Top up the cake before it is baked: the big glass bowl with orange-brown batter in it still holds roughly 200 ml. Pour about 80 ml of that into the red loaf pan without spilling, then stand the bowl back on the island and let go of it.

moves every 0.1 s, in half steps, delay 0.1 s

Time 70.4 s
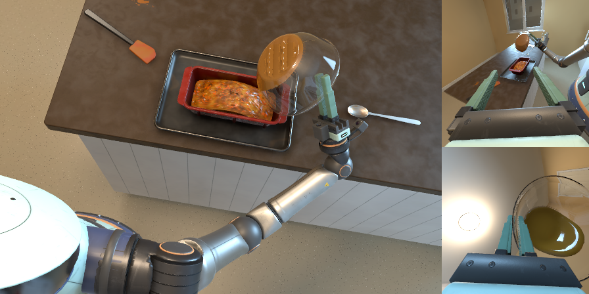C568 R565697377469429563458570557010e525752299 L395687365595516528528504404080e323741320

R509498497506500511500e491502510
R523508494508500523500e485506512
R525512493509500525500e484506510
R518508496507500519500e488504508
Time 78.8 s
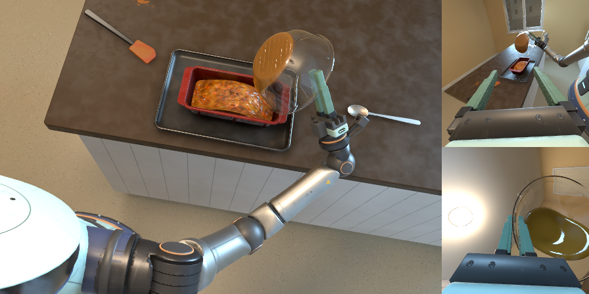C568 R563695377465432564462573557010e526751298 L395687364595516528528504404080e323741320

R535516492508500529500e481506513
R531512491509500526500e483506512
R521508495507500521500e487504511
R508500497e491502510
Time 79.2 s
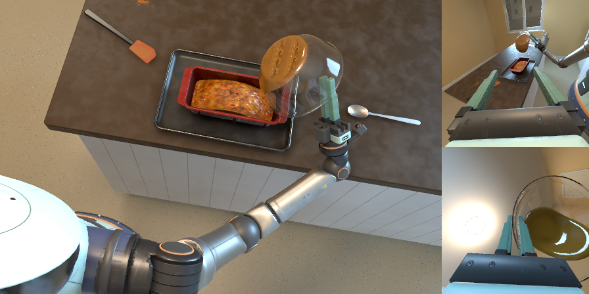C568 R570699376477425562450564559010e523752299 L395687364595516528528504404080e323741320

R491488499504500501500e496502508
R477478502503500490500e502498506
R468472505500500483500e508496504
R463470504502500480500e508494504
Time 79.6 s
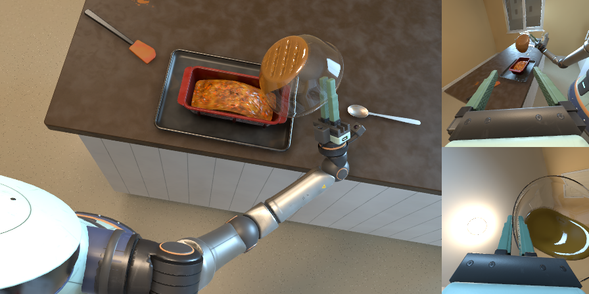C568 R567698377473427563454567558010e525752299 L395687365595516528528504404080e323741320

R464472506502500480500e508496504
R470476504501502485500e504496505
R484484502502502495500e499500504
R499492498506500504500e494500508
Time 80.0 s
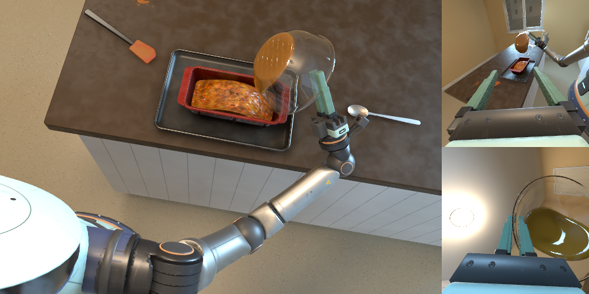C568 R560694378462435565466576556010e527751298 L395687365595516528528504404080e323741320

R513500495507500514500e491504512
R528506494508500523500e485504512
R535512492508500529500e483506512
R535516492509500531500e482508515
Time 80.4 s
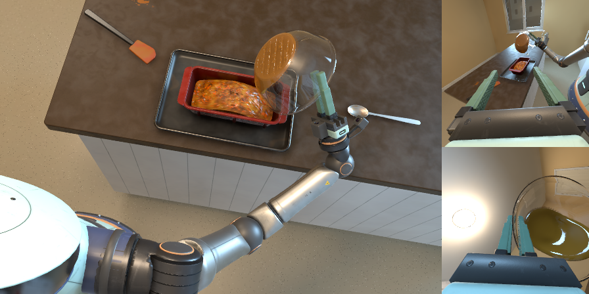C568 R565696377468430564459571557010e525752299 L395687364595516528528504404080e323741320

R532514493510500528500e483506512
R520508495507500521500e488504513
R507498495506500511500e493502509
R491488499504500499500e498500507
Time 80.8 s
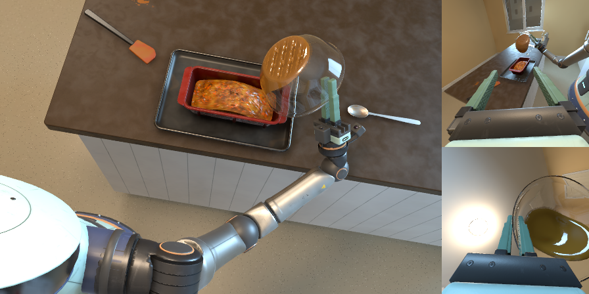C568 R570700376478424562449563559010e523753299 L395687365595516528528504404080e323741320

R480478503503500490500e504496505
R468472505501500485500e506496504
R463470504500500481500e506496504
R463472504500500481500e508496506
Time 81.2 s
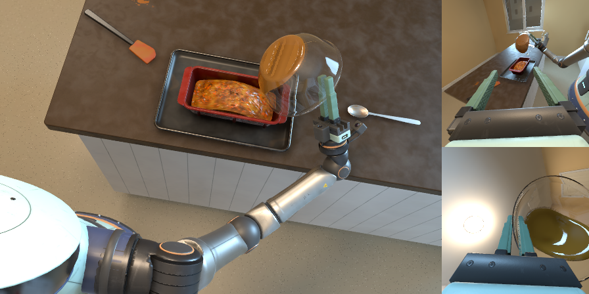C568 R565697377469429564457570557010e525752298 L395687364595516528528504404080e323741320

R472476504504500486500e506496504
R482484502504500494500e500498506
R497492499506500504500e494500508
R516500497507500514500e491502510
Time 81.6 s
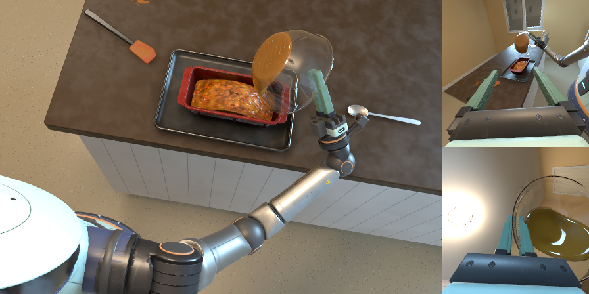C568 R560694378461434565465575556010e527751298 L395687365595516528528504404080e323741320

R528508494508502523500e485506512
R535512492507502527500e481508513
R535516492508500529500e481508513
R532514493509500526500e485506512
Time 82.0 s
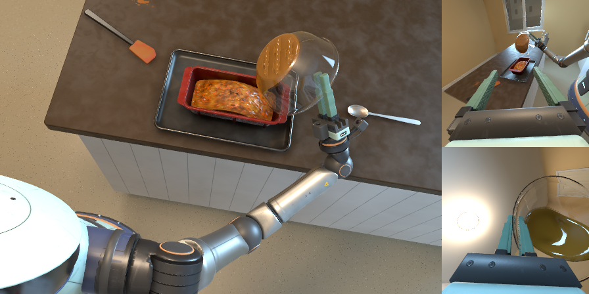C568 R567697377471428563456568558010e524752299 L395687364595516528528504404080e323742320

R520508495507500521500e487504511
Re491502510
R491488499504500501500e499500509
R477478502503500490500e505498507
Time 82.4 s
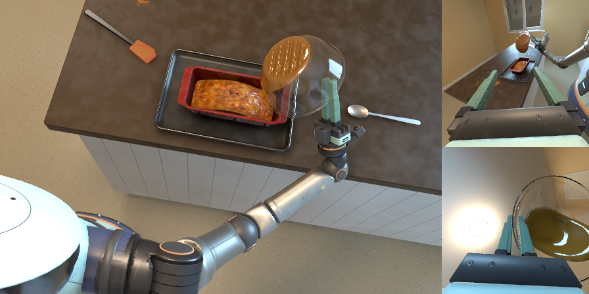C568 R570700376478425562450563559010e523753299 L395687364595516528528504404080e323741320

R468472505500500483500e508496504
R462470505499500479500e510494503
R463472504500500481500e508494504
R472476504502500487500e504496505
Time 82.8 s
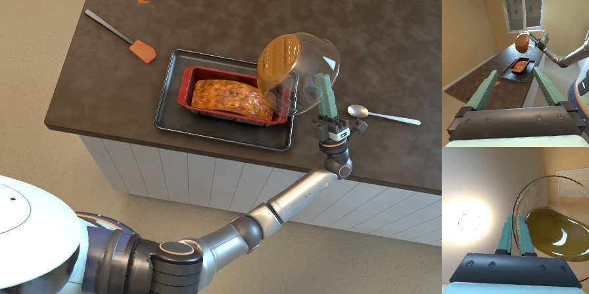C568 R563696377466432565461573556010e526751298 L395687364595516528528504404080e323741320

R484484502505500496500e500500506
R499492498506500504500e494500508
R514500497507500514500e491502512
R528508494508500523500e485504512
